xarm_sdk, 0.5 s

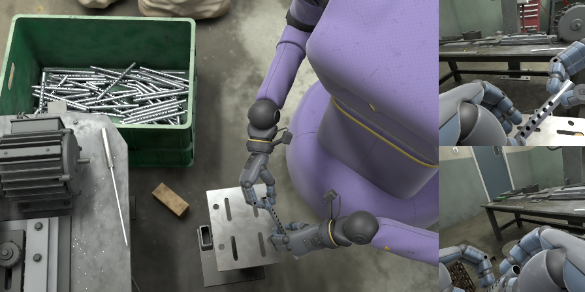R 501 -111 478, 22 79 -57, 96 -27 0, 2, tips 17 32 105, 26 49 106, 7 49 106. L 521 -45 438, -14 -54 -83, -97 26 -1, 14, tips 17 -26 105, 26 -56 106, 7 -56 106. Camera 924 53 1730, -34 -25 -91, -62 78 2
right.set_servo_cartesian([500.7, -111.2, 477.5, 180.0, -54.9, 74.4])
right.set_gripper_position(16)
right.move_thumb(17.0, 31.9, 104.8)
right.move_index(26.3, 49.0, 105.7)
right.move_middle(7.2, 49.1, 105.7)
left.set_servo_cartesian([521.4, -45.3, 437.9, -179.7, -34.1, -105.3])
left.set_gripper_position(149)
left.move_thumb(16.7, -25.5, 104.5)
left.move_index(26.3, -55.6, 106.5)
left.move_middle(7.2, -55.6, 106.5)

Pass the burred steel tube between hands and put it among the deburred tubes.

right.set_servo_cartesian([496.4, -125.6, 486.2, 180.1, -54.9, 73.9])
right.set_gripper_position(0)
right.move_thumb(18.9, 49.1, 97.8)
right.move_index(26.3, 37.3, 99.9)
right.move_middle(7.2, 43.3, 102.9)
left.set_servo_cartesian([522.6, -39.3, 446.6, -179.6, -34.1, -105.3])
left.set_gripper_position(361)
left.move_thumb(16.6, -15.0, 105.3)
left.move_index(26.3, -65.6, 106.6)
left.move_middle(7.2, -65.6, 106.6)
